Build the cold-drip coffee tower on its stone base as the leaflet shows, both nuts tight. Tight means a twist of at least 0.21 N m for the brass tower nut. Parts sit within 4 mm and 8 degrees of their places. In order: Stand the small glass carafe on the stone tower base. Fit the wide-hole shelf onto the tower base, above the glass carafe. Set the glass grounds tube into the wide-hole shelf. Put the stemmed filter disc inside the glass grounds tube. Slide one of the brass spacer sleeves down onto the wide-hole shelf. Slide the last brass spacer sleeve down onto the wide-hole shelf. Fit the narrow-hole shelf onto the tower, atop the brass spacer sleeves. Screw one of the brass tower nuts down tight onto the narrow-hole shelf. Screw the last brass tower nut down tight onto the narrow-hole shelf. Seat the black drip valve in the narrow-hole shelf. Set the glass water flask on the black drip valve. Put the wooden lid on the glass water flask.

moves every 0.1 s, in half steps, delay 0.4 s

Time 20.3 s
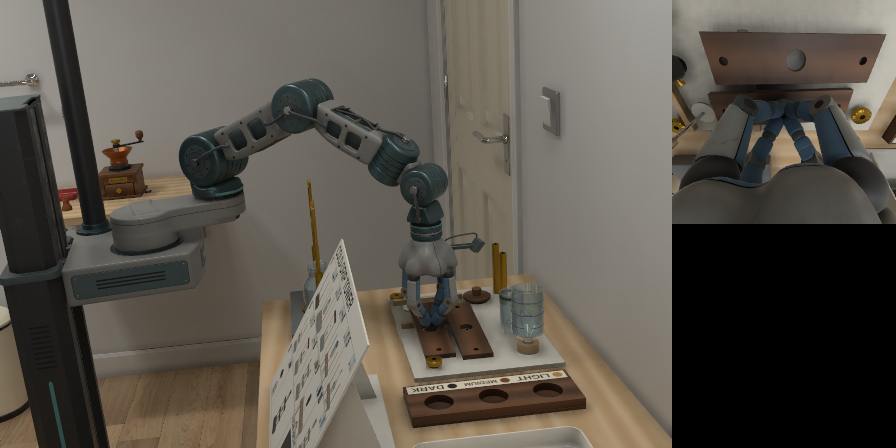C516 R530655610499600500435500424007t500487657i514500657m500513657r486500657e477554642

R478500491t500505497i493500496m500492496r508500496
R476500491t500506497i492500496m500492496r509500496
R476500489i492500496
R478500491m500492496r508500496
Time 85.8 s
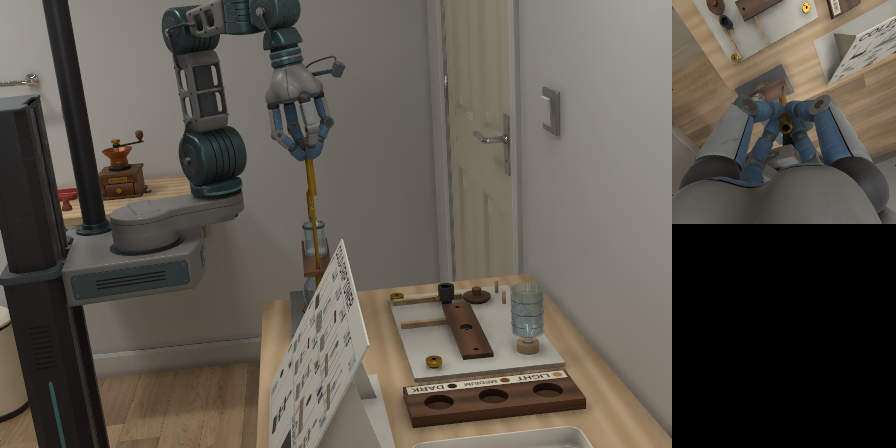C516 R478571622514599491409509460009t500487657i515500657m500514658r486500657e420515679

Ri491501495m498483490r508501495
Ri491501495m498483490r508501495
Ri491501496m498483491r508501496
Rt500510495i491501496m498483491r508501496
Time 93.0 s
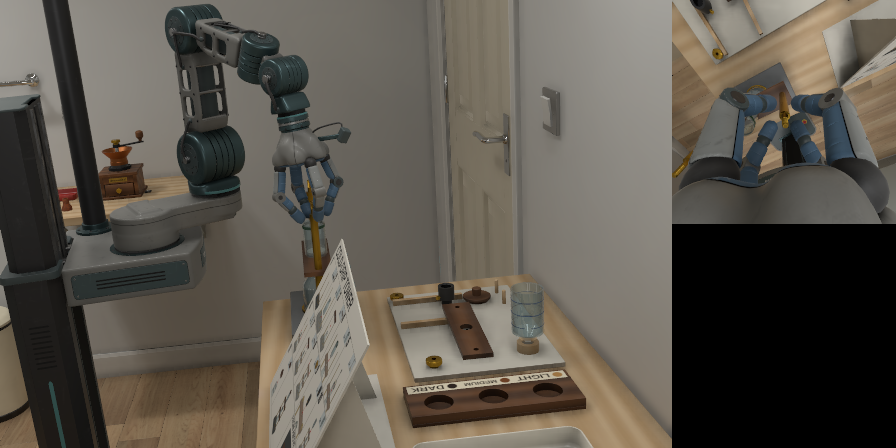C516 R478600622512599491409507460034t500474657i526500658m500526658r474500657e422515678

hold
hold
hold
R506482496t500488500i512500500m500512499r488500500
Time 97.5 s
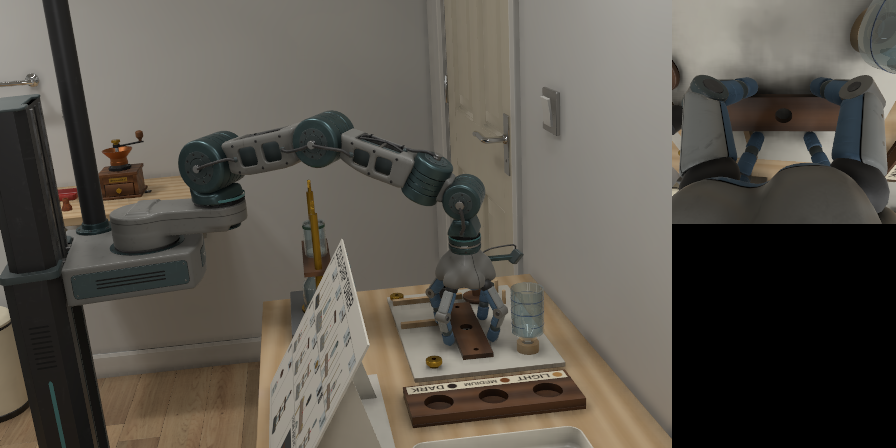C516 R547660607499600508434505425095t500443657i557500658m500557657r443500657e486568628

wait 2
Rt500505500i495500500m500495500r505500500
hold
Rt500505500m500495500r505500500
Rt500505500i495500500m500495500r505500500
Rt500505500i495500500m500495500r505500500
Rt500501500i495500500m500495500r505500500
Rt500499500i495500500m500499500r499500500
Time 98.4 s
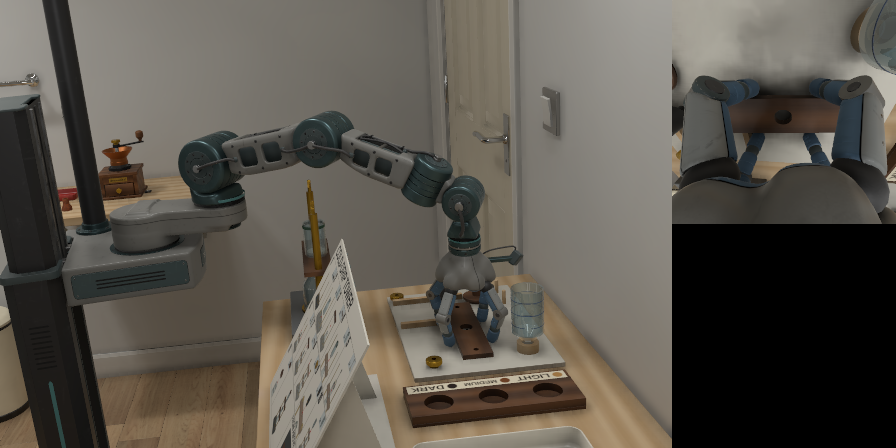C516 R547660607500600507434505425089t500446657i555500657m500554658r445500657e486568629

R500502502t500504499i495500499m500495499r505500499
Rt500511498i486500497m500487497r514500497
Rt500516497i478500496m500478495r523500495
R500496500t500515497i478500495m500477495r524500495
R500488500m500478495
R500478500
R500472500
R500468500
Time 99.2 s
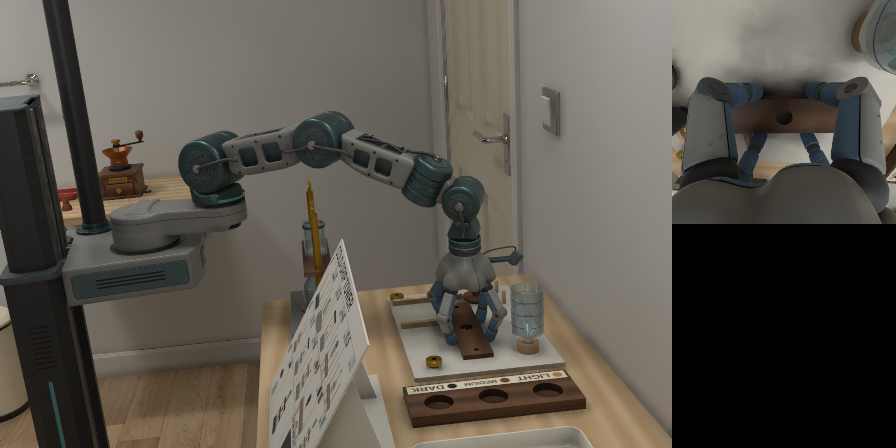C516 R547660607499600507434505425079t500451657i550500657m500549657r450500657e486568629

R500468500
R498474500
R500486500
hold
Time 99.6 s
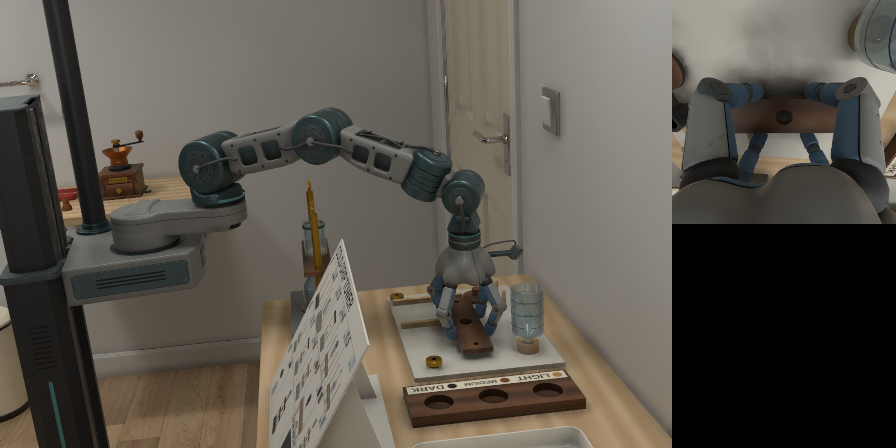C516 R547657607499600508434505425078t500451657i549500657m500549657r451500657e486566629

hold
hold
hold
hold
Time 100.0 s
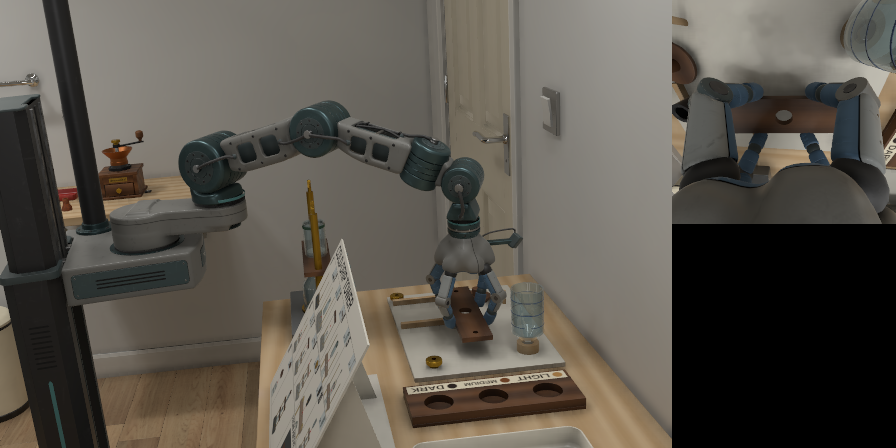C516 R547651607499600508434505425078t500451657i549500657m500549657r451500657e485563629

hold
R486484506
R470466513
R449444523
R435432530
R427424536
R425420538
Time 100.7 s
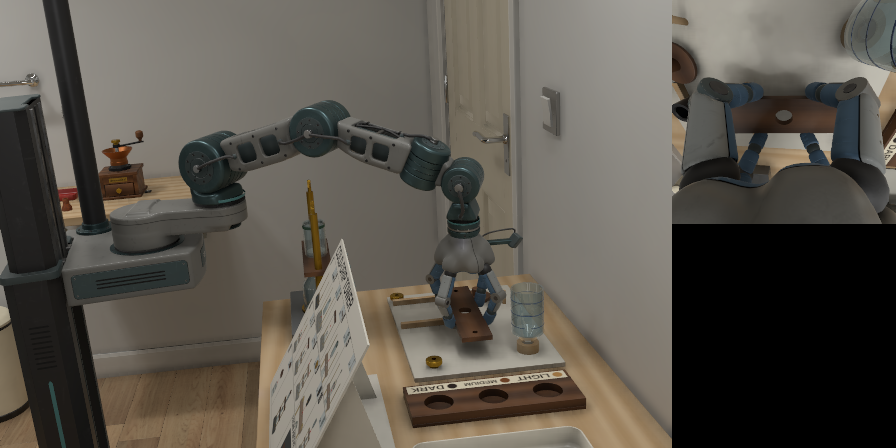C516 R546651607499600508434505425078t500451657i549500657m500549657r451500657e484562630

R425418538e434428554
R429418538498500504500
R431416540
R433414538498498502500
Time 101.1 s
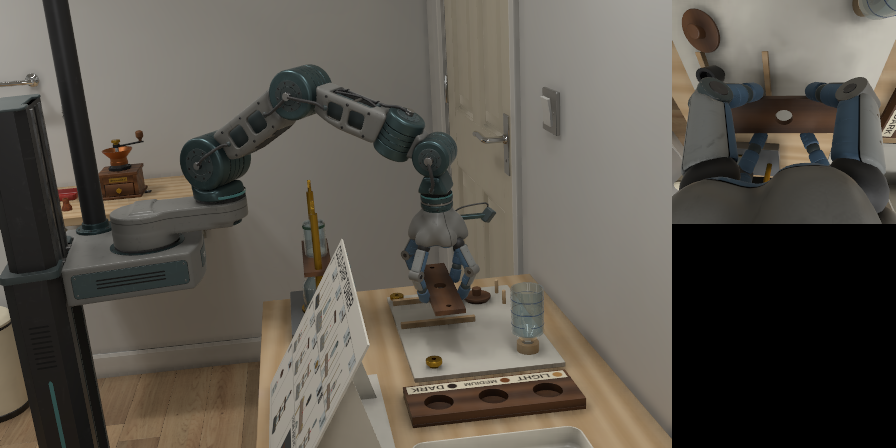C516 R534638613500600508434506425078t500451657i549500657m500549657r451500657e475544638

R433414536498498502500i479499495m499479495r522499494
R435414540496500502500
R435414542i479499495m499479495r522499494
R431416542498500502500i479499495m499479495r522499494
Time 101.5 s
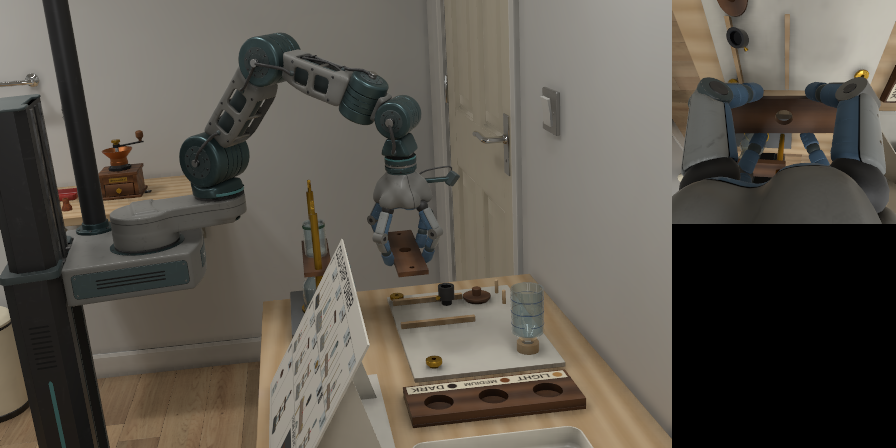C516 R519621621500600506434505425078t500451657i549500657m500549657r451500657e461529650

R425424540498500502500i479499496m499479495r522499495
R419432542498500502500i479499496m499479495r522499495
R411448541496500502500i479499495m499479495r522499494
R409466539i479499495m499479495r522499494
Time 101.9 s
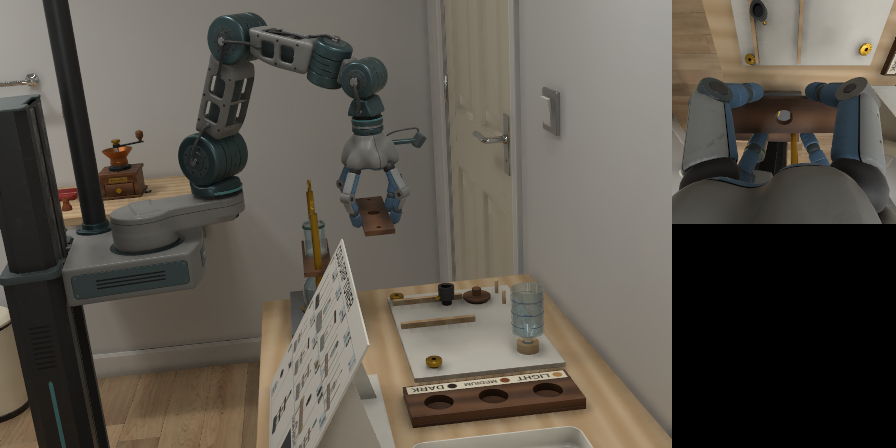C516 R505603629500600504434503425078t500451657i549500657m500549657r451500657e445519662

R423490532498500502500i479499495m498479495r522499494
R445506520i479499495m498479495r522499494
R472516507i479498495m498479495r522498494
R490518502i479498495m498479495r522498494
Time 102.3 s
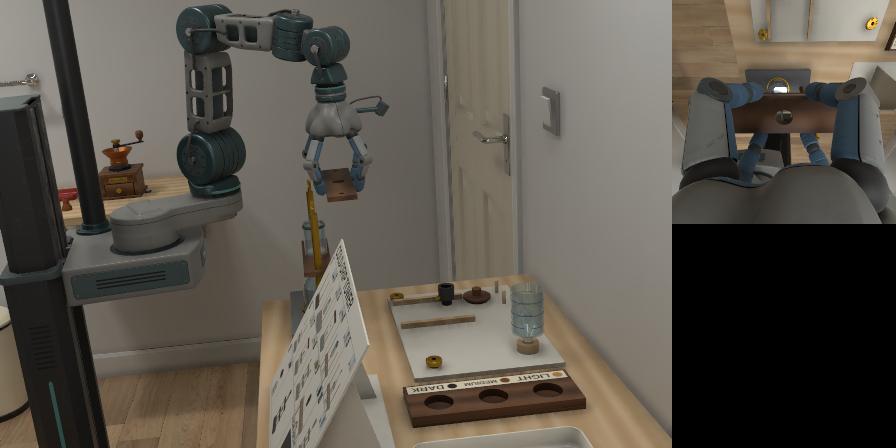C516 R488590638501600502434501425078t500451657i549500657m500549657r451500657e427515674

R498512500i479498495m498479495r522498494
Ri479498495m498479495r522498494
Ri479498495m498479495r522498494
Ri479498495m498479495r522498494
